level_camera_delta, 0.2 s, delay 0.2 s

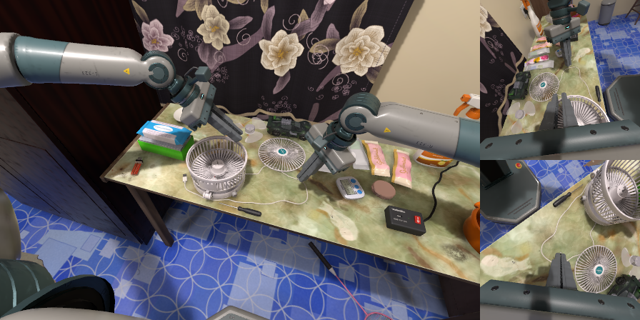R 191 538 411, -25 97 8, -41 -18 89, 1. L -9 426 475, 66 75 2, -12 13 -98, 10. Base. Head 17 48. Camera 614, 0 75 66, 100 0 0

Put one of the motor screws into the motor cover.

R495468540514544556504 L611508493530516512500 B500500500
